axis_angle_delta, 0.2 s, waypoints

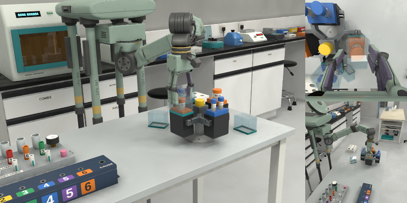R 776 -131 975, 0 -1 -100, 1 -100 1, 59. Base. Camera 1645 -842 1302, -79 54 -29, 57 82 -4

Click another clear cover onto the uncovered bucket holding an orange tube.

position: 0.0 0.1 2.5
base: 0.0 0.0 0.0
